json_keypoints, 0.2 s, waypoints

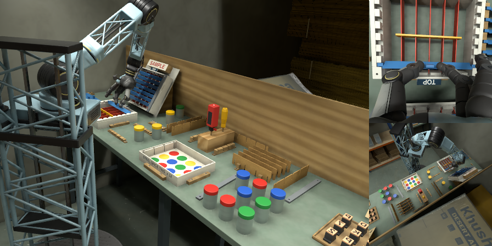R 660 -49 78, -24 31 -92, 70 71 5, 29, tips 0 -28 176, 30 109 168, 0 25 178, -30 112 167. Base. Camera -1079 -597 672, 93 7 -37, 10 -99 6
{"arm": {"points": [688.5, -86.1, 188.3, 642.6, -67.0, 76.3, 677.2, -31.9, 79.0], "thumb": [0.0, -27.7, 175.9], "index": [30.3, 109.3, 168.4], "middle": [0.0, 24.9, 178.1], "ring": [-30.3, 112.2, 167.3]}, "base": [0.0, 0.0, 0.000]}

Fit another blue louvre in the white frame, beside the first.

{"arm": {"points": [688.6, -86.1, 190.2, 642.5, -67.2, 78.3, 677.4, -31.8, 80.9], "thumb": [0.0, -28.5, 175.8], "index": [30.3, 121.7, 158.9], "middle": [0.0, 25.2, 178.1], "ring": [-30.3, 121.2, 160.2]}, "base": [0.1, 0.0, 0.001]}
